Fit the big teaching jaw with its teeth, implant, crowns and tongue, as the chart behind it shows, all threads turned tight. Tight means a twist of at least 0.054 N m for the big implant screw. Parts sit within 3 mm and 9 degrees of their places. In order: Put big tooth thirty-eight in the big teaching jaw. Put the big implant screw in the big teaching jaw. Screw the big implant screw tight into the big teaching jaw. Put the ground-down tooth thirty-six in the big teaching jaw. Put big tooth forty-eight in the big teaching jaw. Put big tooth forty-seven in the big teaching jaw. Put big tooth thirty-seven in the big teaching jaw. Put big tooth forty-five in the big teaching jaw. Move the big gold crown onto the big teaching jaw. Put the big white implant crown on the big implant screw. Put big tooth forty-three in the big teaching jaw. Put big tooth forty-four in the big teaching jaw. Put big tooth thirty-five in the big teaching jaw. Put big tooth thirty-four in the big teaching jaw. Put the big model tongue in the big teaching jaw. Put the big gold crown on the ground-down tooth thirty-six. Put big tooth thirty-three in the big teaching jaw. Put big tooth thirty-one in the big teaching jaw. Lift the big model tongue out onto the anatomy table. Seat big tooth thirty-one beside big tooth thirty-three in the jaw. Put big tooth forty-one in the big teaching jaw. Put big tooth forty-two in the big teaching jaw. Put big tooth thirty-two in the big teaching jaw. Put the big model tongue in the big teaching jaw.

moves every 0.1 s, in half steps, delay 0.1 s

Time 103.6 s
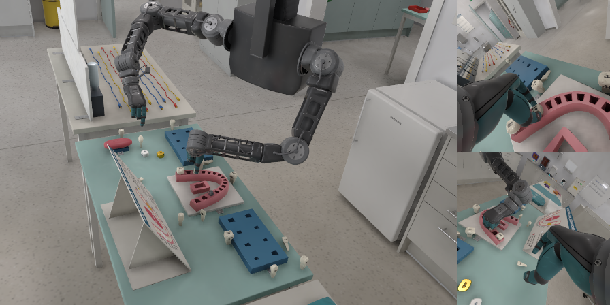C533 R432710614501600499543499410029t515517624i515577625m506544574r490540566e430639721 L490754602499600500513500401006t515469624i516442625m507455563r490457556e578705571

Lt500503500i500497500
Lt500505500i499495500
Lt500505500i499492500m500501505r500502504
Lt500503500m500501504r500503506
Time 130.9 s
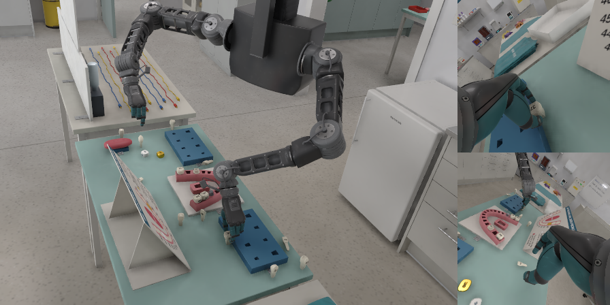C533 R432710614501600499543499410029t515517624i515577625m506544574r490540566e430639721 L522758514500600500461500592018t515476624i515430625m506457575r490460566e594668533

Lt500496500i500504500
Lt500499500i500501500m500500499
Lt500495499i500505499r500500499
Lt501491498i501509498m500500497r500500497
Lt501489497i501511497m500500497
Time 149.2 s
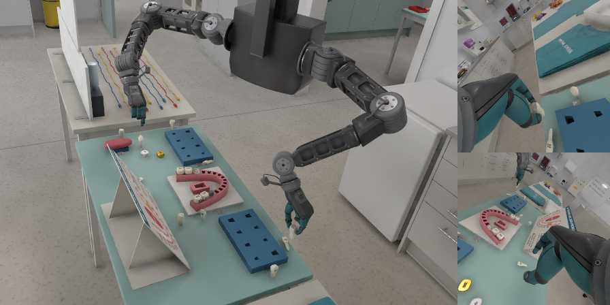C533 R432710614501600499543499410029t515517624i515577625m506544574r490540566e430639721 L568736509498600501435498576011t515472624i516438625m507456563r490458556e629642531

L405502604502496499500t502488497m500499500r499499500
L409502600502496499500e394524482
L412500596503496501500e394526491
L411500599501496502500e390530499
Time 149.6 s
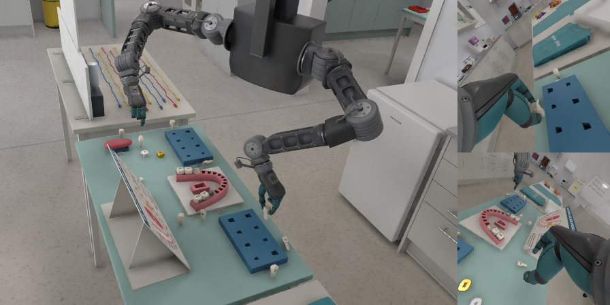C533 R432710614501600499543499410029t515517624i515577625m506544574r490540566e430639721 L551737528499600501433498574011t515472624i516438625m507455563r489457556e613647528

L408500602501496502500e381528508
L405500604503496501500e368512517
L405500604503496501500e358496529
L409502600500496500500e362494541
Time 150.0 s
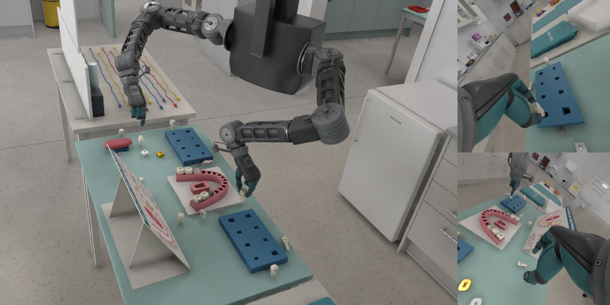C533 R432710614501600499543499410029t515517624i515577625m506544574r490540566e430639721 L532737549498600502431497572011t515472624i516438625m507455563r489457556e587651529

L416506592500496500500e377496549
L436516573e411508545
L455524549503498501500e446516534
L478534527e471524523
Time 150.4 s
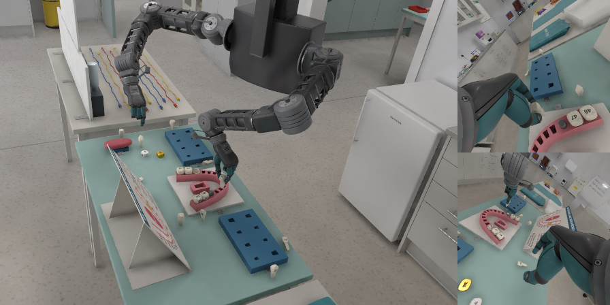C533 R431710614500600499543499410029t515517624i515577625m506544574r490540566e430639721 L514739570499600502429498570011t515472624i516438625m507455563r489457556e559652540

L490538512e488524515
L497532504
L500520500
L502510499
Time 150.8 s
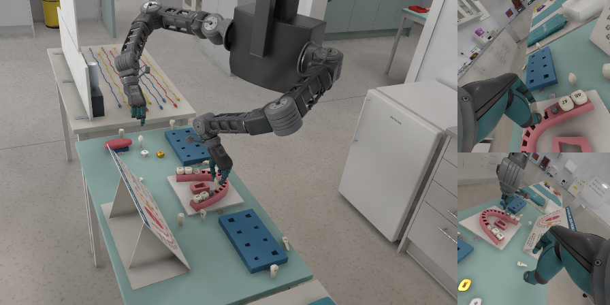C533 R432710614501600499543499410029t515517624i515577625m506544574r490540566e430639721 L511746572498600503428497570011t515472624i516438625m507455563r489457556e557656542

hold
L500500500
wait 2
L500504500
L500508500
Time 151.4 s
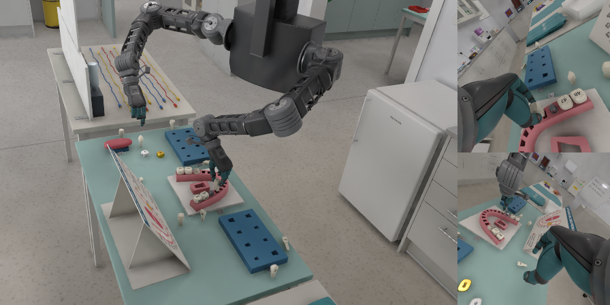C533 R432710614501600499543499410029t515517624i515577625m506544574r490540566e430639721 L512747572498600503428497570011t515472624i516437625m507455563r489457556e557657542

L500510500
L500510500
L500510500
L500510500
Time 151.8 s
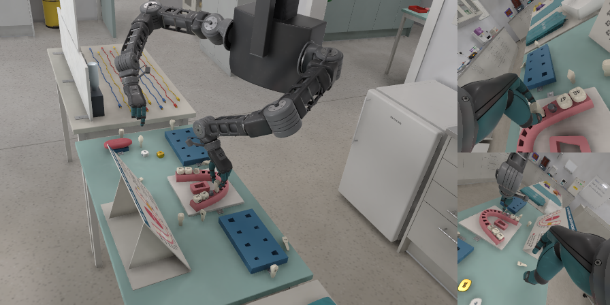C533 R432710614501600499543499410029t515517624i515577625m506544574r490540566e430639721 L512748572498600503428496570011t515472624i516437625m507455563r489457556e557658543

L500510500
L500512500
L500512500
L500512500
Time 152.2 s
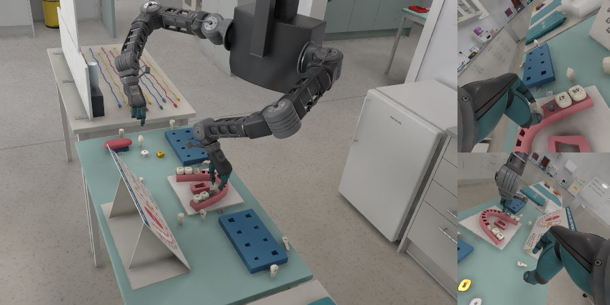C533 R432710614501600499543499410029t515517624i515577625m506544574r490540566e430639721 L512751572498600503428497570011t515472624i516437625m507455563r489457556e557659543

L500510500
L500510500
L500510500
L500510500
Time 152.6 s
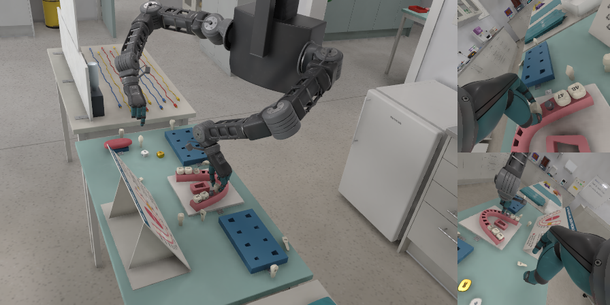C533 R432710614501600499543499410029t515517624i515577625m506544574r490540566e430639721 L512753572498600503428497570011t515472624i516437625m507455563r489457556e556660544

L500510500t503488497i501510497
L500510500
L500510500501500502500
L500510500
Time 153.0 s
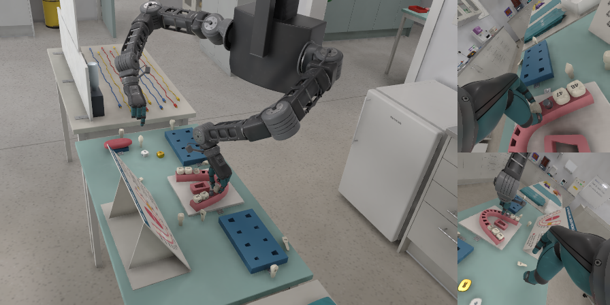C533 R432710614501600499543499410029t515517624i515577625m506544574r490540566e430639721 L512755572498600503428497570011t517472624i515437625m507455563r489457556e556661545

L500500500500500500500
hold
hold
hold
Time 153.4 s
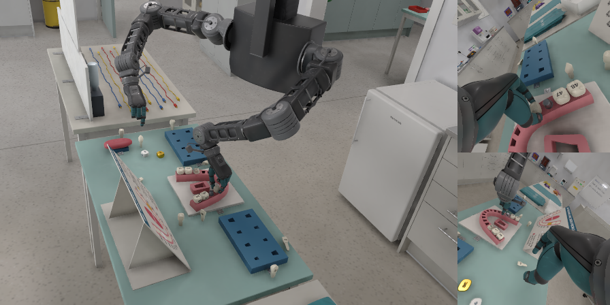C533 R432710614501600499543499410029t515517624i515577625m506544574r490540566e430639721 L512755573498600503428497570011t517472624i515437625m507455563r489457556e556661545

Lt500488497
hold
Lt500494499i501505499
Lt501500500i500501500
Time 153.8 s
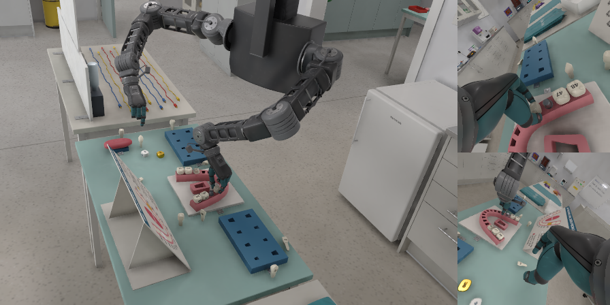C533 R432710614501600499543499410029t515517624i515577625m506544574r490540566e430639721 L512755573498600503428496570011t516472624i515437625m507455563r489457556e556661544

Lt501502500i500498500
Lt501504500i500496500
Lt500505500i500493500m500500502r500501502
Lt499504500i500494500m500502506r500501505
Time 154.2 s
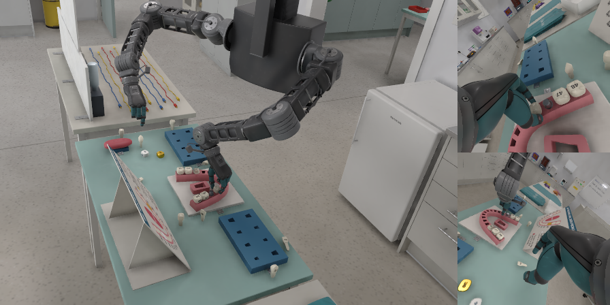C533 R432710614501600499543499410029t515517624i515577625m506544574r490540566e430639721 L512755572498600503428496570016t517475624i515434625m507455563r489457556e556661544

Lt499501500m499502507
Lt499500500m499501507r501501505
L498494501m500500505r501501505
L498482501t499500500m500500502
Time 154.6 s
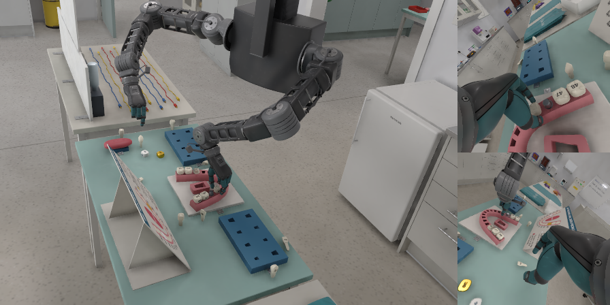C533 R432710614501600499543499410029t515517624i515577625m506544574r490540566e430639721 L512755572498600503428496570020t516478624i515429625m506457571r490458562e556661544

L498466496500502500500m500500502r500501503
L499452489500506500500
L499448471500516500500t500505500i500495500
L502452445500532500500
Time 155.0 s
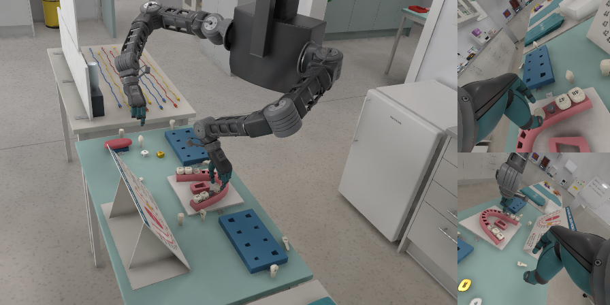C533 R432710614501600499543499410029t515517624i515577625m506544574r490540566e430639721 L511746570498600503432496574021t515479624i515428625m506457574r490460566e558655541

L501468417498550501500t500504500
L502490394498564501500
L501504378499574498500
L503510369499582498500
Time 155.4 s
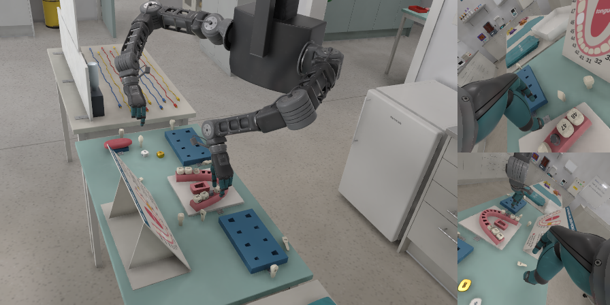C533 R432710614501600499543499410029t515517624i515577625m506544574r490540566e430639721 L512742552498600503464497593027t515482624i515424625m506457574r490460566e565645535

L503510364498586501500e602472462
L505512363499586503500e620498466
L507512371498578501500e618510476
L504510388498568501500e599522488
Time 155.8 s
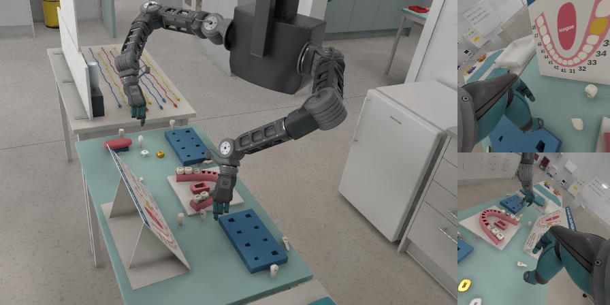C533 R432710614501600499543499410029t515517624i515577625m506544574r490540566e430639721 L512745521500600502531498595027t515482624i515424625m506457574r490460566e590640527

L503508413499554503500e572522495
L503506440499538503500e547516499
L503504465499522503500e522512500
L499502485e512510501
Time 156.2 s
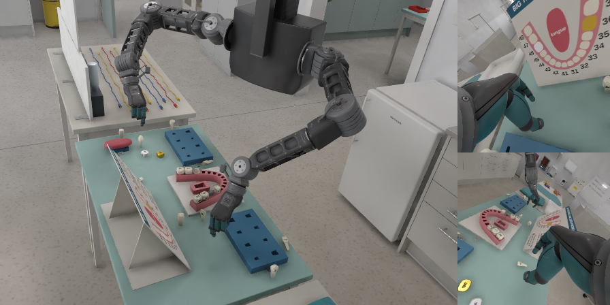C533 R432710614501600499543499410029t515517624i515577625m506544574r490540566e430639721 L513746507500600501557499582027t515482624i515424625m506457574r490460566e600642526

Le503506501
hold
hold
hold
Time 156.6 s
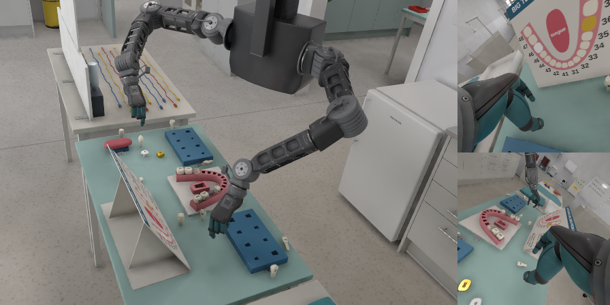C533 R432710614501600499543499410029t515517624i515577625m506544574r490540566e430638721 L512746506499600501558500581027t515482624i515424625m506457574r490460566e601644526

R504506504500490500500t500497500i500503500
R509514509500478500500
R515526517500462500500
R521538523500446500500
